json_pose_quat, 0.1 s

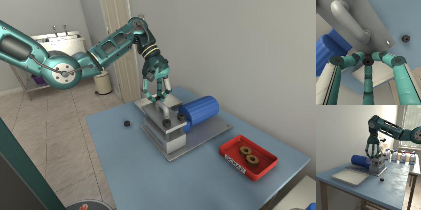R 389 393 137, 0 1 -100, -94 33 0, 20, tips 0 -18 152, 15 9 152, -17 10 152. Base. Camera 590 -107 435, -32 79 -52, 94 34 -6
{"arm": {"position": [0.389, 0.393, 0.137], "rotation": [0.003, -0.578, 0.816, 0.001], "gripper": 0.020, "thumb": [0.000, -0.018, 0.152], "index": [0.015, 0.009, 0.152], "middle": [-0.017, 0.010, 0.152]}, "base": [0.000, 0.000, 0.000]}

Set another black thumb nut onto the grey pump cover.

{"arm": {"position": [0.389, 0.393, 0.136], "rotation": [0.003, -0.527, 0.850, 0.001], "gripper": 0.006, "thumb": [0.000, -0.010, 0.149], "index": [0.006, 0.004, 0.148], "middle": [-0.009, 0.003, 0.147]}}
